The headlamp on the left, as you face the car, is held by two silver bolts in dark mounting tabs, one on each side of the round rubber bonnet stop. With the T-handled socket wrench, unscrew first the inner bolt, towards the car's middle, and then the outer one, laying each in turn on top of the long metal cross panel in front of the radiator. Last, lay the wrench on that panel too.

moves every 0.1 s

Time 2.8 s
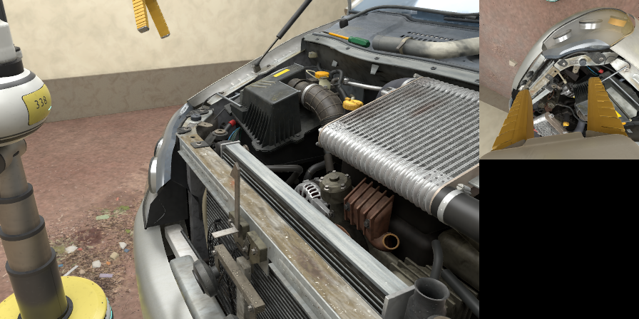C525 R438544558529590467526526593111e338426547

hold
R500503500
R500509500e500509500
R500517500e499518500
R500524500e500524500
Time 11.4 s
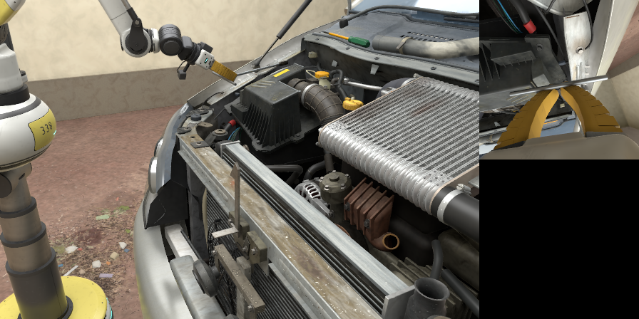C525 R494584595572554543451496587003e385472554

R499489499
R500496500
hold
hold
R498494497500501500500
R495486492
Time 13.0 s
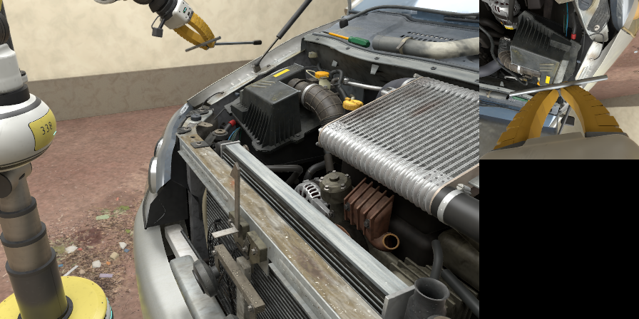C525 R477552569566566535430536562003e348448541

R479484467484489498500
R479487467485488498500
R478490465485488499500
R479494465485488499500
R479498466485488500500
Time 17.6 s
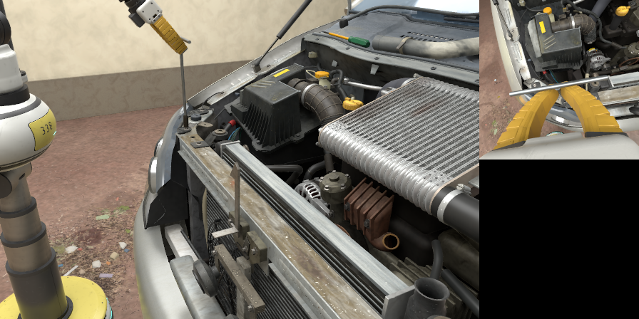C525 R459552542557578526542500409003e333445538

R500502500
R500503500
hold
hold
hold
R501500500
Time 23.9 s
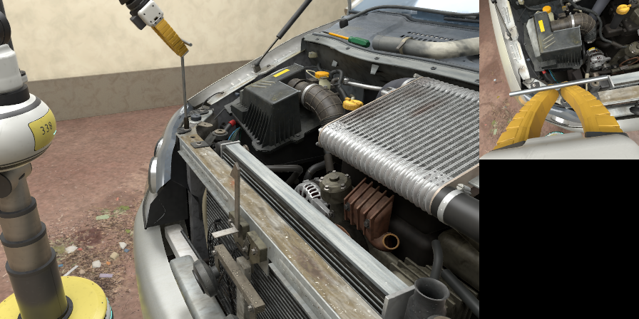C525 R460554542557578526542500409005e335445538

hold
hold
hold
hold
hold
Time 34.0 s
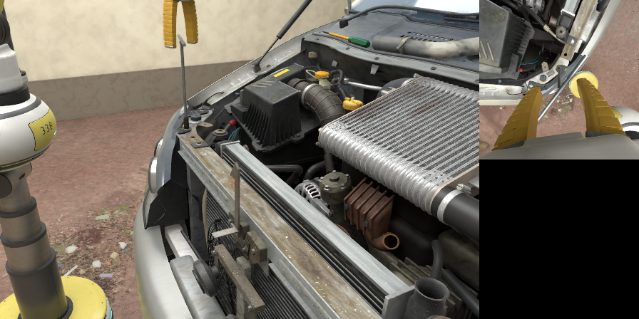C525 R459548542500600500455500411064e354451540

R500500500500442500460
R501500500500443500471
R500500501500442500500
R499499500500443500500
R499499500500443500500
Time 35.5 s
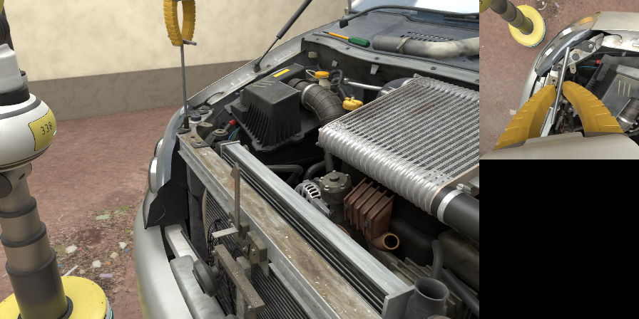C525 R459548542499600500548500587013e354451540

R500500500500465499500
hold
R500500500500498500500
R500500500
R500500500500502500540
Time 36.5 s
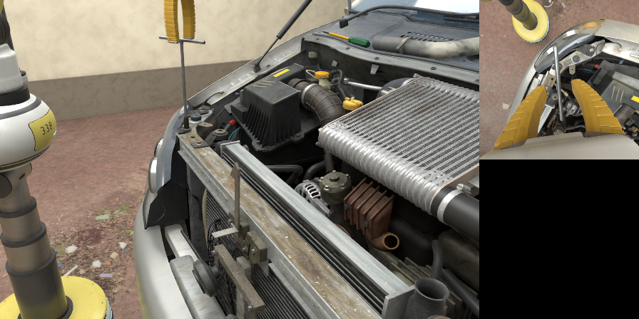C525 R459544542500600500550500586053e353450540

R500494500500548500500
R501500500500555500500
R500501500500558500500
R499500500500557500500
R499500500500557500500
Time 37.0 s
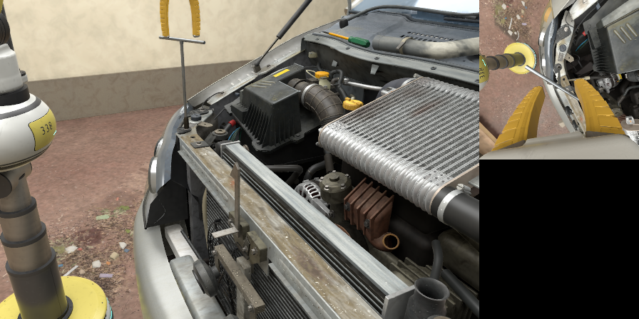C525 R459542542500600500600500508064e352450540

R500500500500556500500
R501500500500558500500
R500500500500557500500
R500500500500558500500
R500500500500558500500
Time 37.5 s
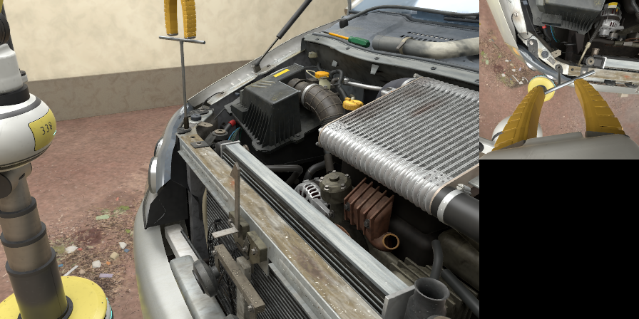C525 R459542542500600500559500419064e352450540

R500500500500557500500
R500500500500557500500
R500500500500558500500
R500500500500557500500
R500500500500556500500
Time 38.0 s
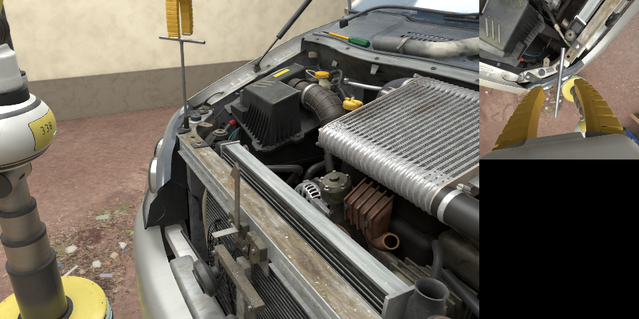C525 R459542542500600500461500408064e352450540

R500500500500558500500
R500500500500557500500
R500500500500556500500
R500500500500557500500
R500500500500557499500
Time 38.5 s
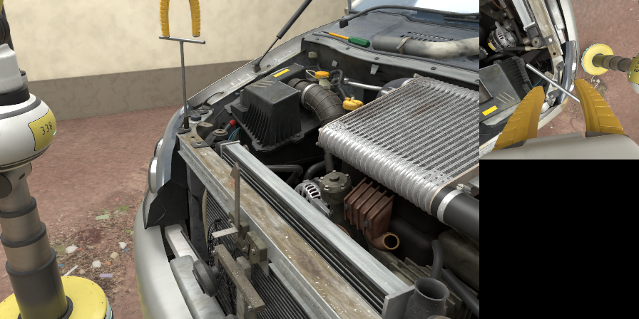C525 R459542542499600500401499486064e352450540

R500500500500557499500
R500500500500557500500
R500500500500557500500
R500500500500558500500
R500502500500555500500
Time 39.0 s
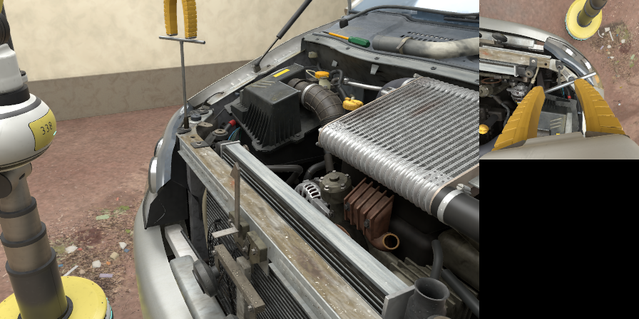C525 R459542542500600500438500578064e352450540

R500511500500542500500
R500519500500524500460
R500515500500490500460
R500506500500460500460
R500501500500444500500
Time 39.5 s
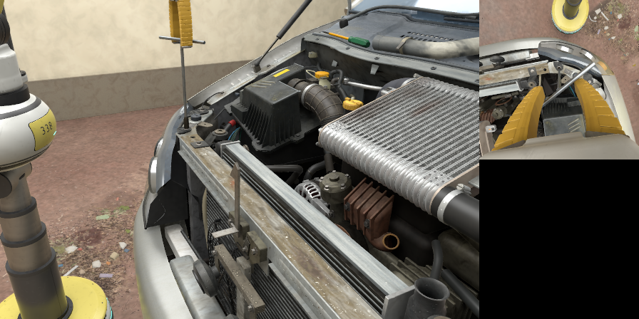C525 R459548542500600500449500586061e354451540

R500500500500442500460
R500500500500442500471
R500499500500442500500
R500499500500442500500
R500499500500442500497
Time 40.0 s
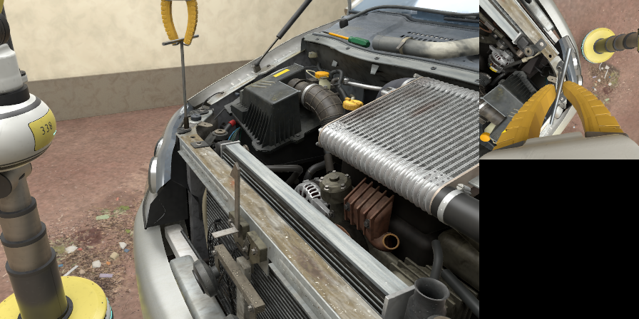C525 R459548542500600500400500498013e354450540

R500500500500442500500
R500500500500442500500
R500500500500442500500
R500500500500442500500
R500500500500441500500
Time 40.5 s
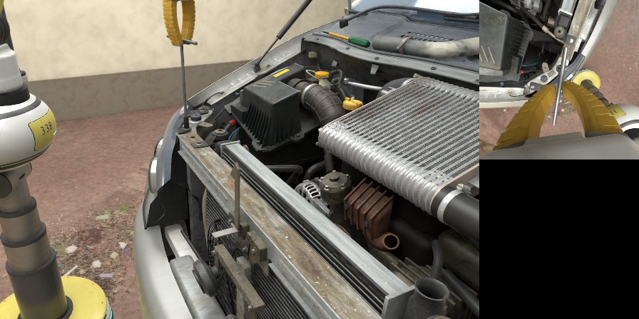C525 R459548542500600500451500413011e354450540

R500499500500441501500
R500499500500442501500
R500500500500442500500
R500500500500441499500
R500500500500442500500
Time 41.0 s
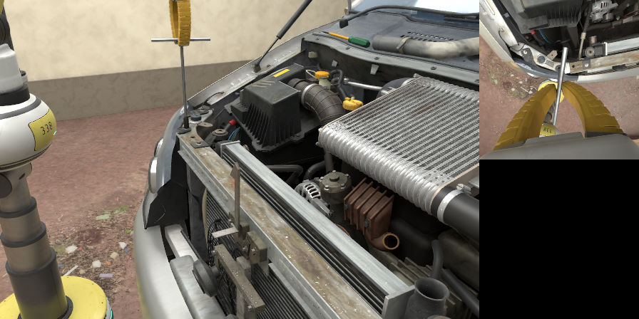C525 R459548542500600500552500414011e354450540

R500500500500442500500
R500500500500441500500
R500499500500442500500
R500499500500441500500
R500500500500443500500
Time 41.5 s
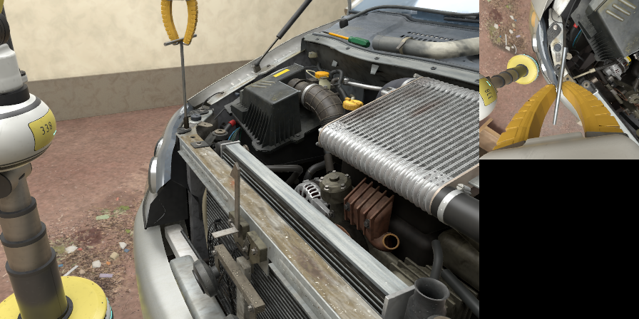C525 R459547542500600500600500501011e354451540

R500500500500441500500
R499500500500441500500
R500500500500442499500
R500500500500442499500
R500499500500446500500
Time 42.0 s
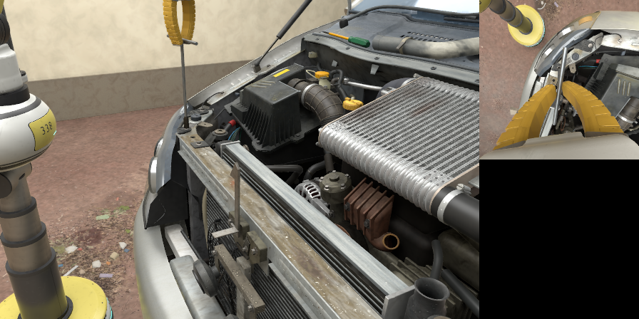C525 R459548542500600500549500587011e354450540

R500499500500465500500
R500500500500486500500
hold
hold
R501500500500512500540
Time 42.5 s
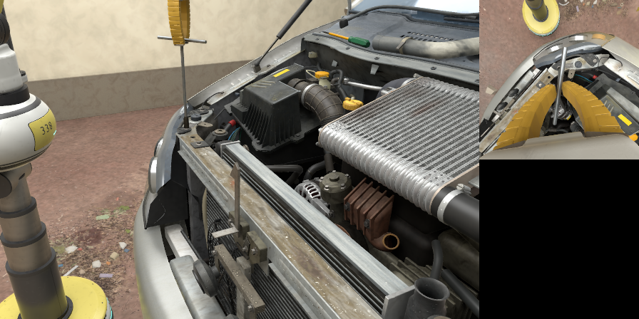C525 R459547542500600500519500598011e354450540

R500498500500523500540
R500489500500525500540
R500481500500525500540
R500484500500536500534
R500494500500548500500
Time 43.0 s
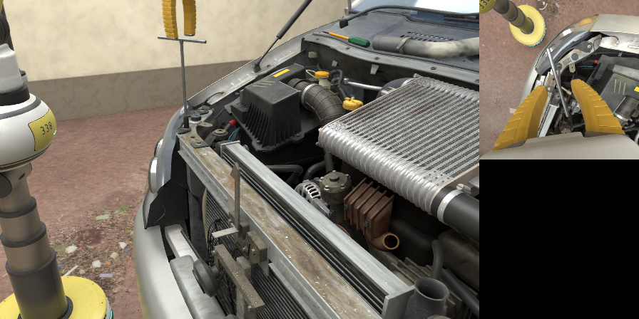C525 R459542542500600500563500578051e352450540

R500500500500554500500
R500500500500556500500
R500500500500558500500
R500500500500558500500
R500500500500558500500
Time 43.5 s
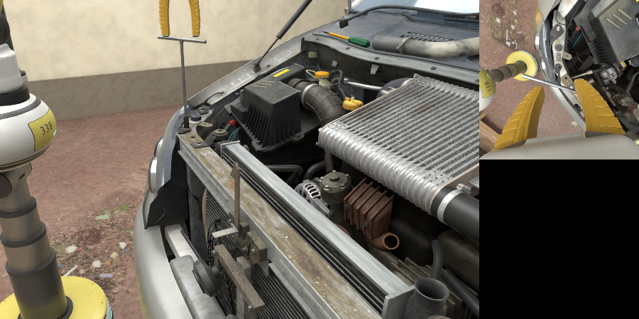C525 R459542542500600500599500489064e352450540

R500500500500558500500
R500500501500558500500
R500500501500557500500
R500500500500557500500
R500500500500558500500
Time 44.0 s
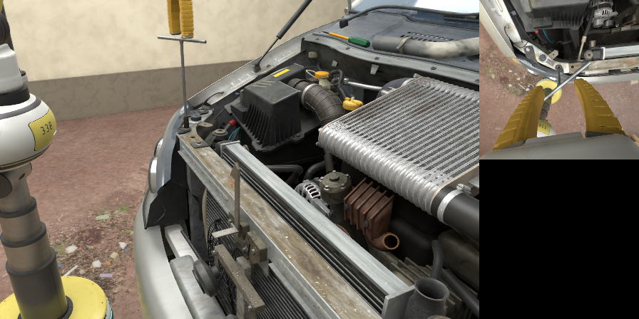C525 R459542542500600500541500409064e352450540

R500500500500556500500
R500500500500558500500
R500500500500557500500
R500500500500558500500
R500500500500556500500
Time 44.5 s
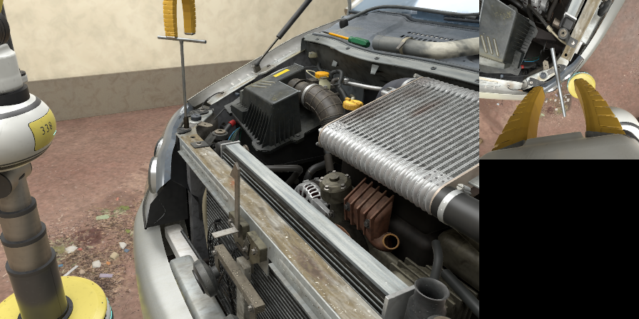C525 R459542542500600500443499418064e352450540

R500500500500558500500
R500500500500557499500
R500500500500557499500
R500500500500557500500
R500500500500558500500
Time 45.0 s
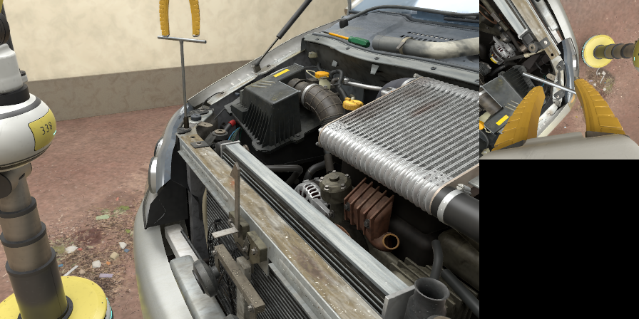C525 R459542542500600500400500506064e352450540

R500500500500558500500
R500500500500557500500
R500500500500558500500
R500502500500555499500
R500511500500542499500
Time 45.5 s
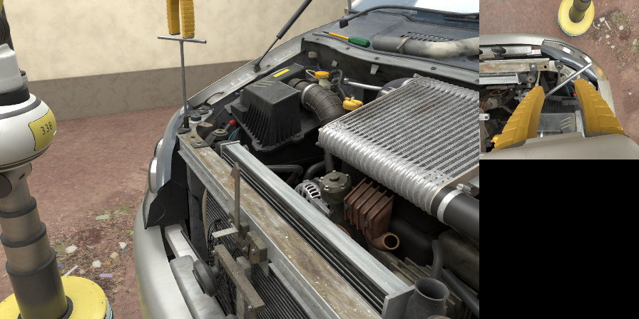C525 R459542542500600500453500588064e352450540

R499519500500525500460
R500515500500490500460
R501507500500460500460
R500501500500444500500
R499500500500443500500
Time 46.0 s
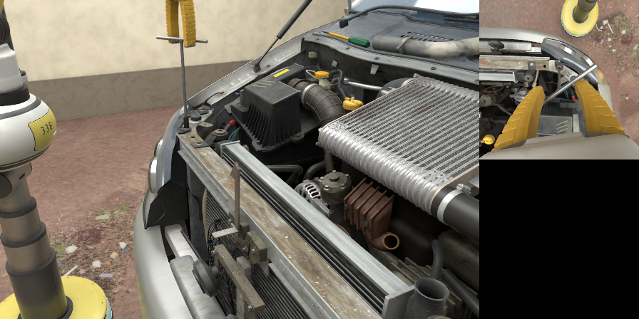C525 R459547542500600500431500572060e354450540

R500500500500443500460
R500500500500441500473
R500499500500443500500
R500499500500442500500
R500500500500442500500
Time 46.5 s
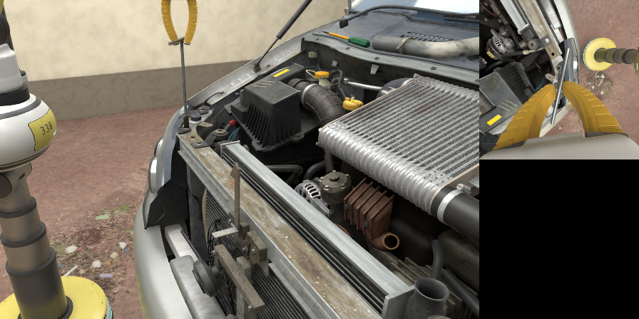C525 R459547542500600500403500477013e354450540

R500500500500442500500
R500500500500441500500
R500500500500441500500
R500500500500442500500
R500500500499443500500
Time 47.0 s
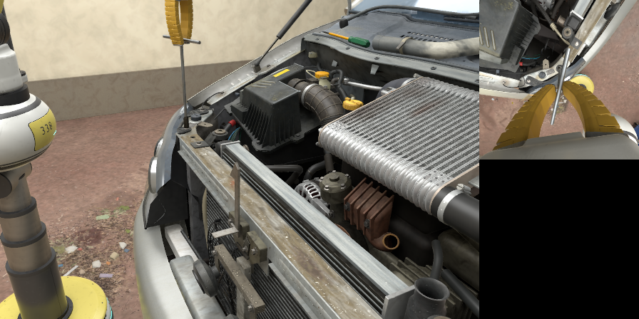C525 R459547542500600500470501405013e354450540

R500499500499441500500
R500499500500441500500
R500500500500442500500
R500500500500443500500
R500500500500441500500
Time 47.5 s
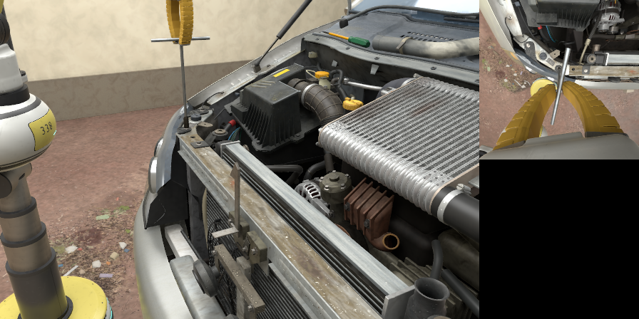C525 R459547542500600500568500426013e354450540

R500500500500441500500
R500500500500442500500
R500499500499441500500
R500499500499443500500
R500500500500442500500
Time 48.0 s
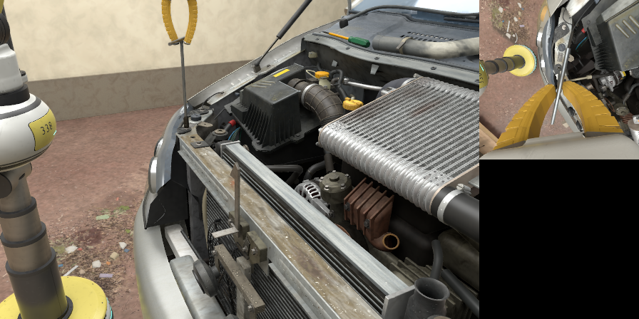C525 R459547542500600500597500523013e354450540

R500500500500442500500
R500500500500443500500
R500500500500442500500
R500500500500445500500
R500500500500465500500
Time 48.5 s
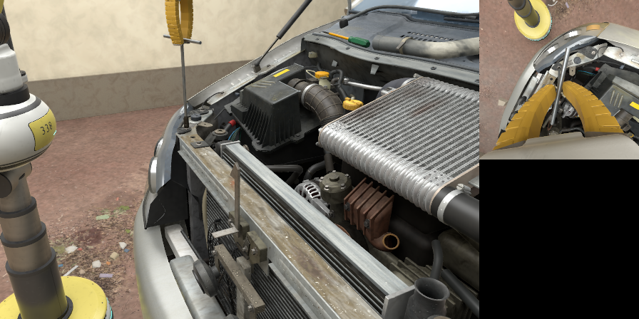C525 R459547542500600500531500595013e354450540

R500500500500486500500
hold
hold
R500500500500512500540
R500498500500523500540
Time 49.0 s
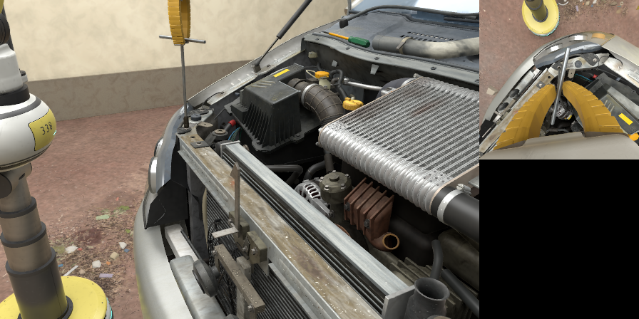C525 R459547542500600500525500597013e354450540

R500488500500525500540
R500480500500525500540
R499484500500536500540
R499494500500548500530
R500500500500556500500
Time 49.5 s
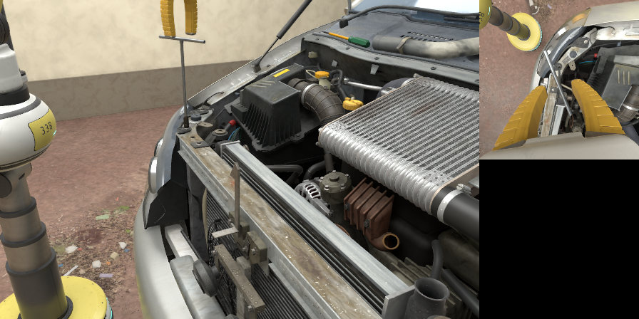C525 R459541542500600500576500565053e352450540

R501500500500558500500
R500500500500558500500
R500500500500557500500
R500500500500556500500
R500500500500556500500
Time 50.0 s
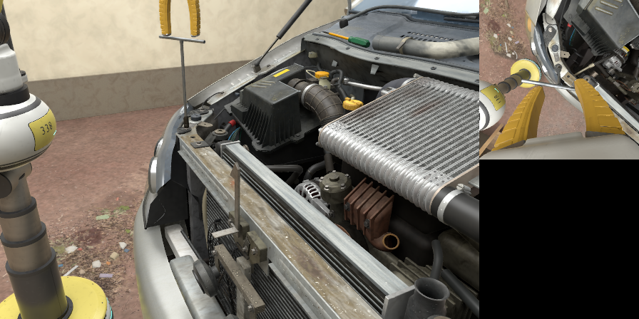C525 R459541542500600500595500468064e352450540

R500500500500557500500
R500500500500557500500
R500500500500557500500
R500500500500558500500
R500500500500558500500
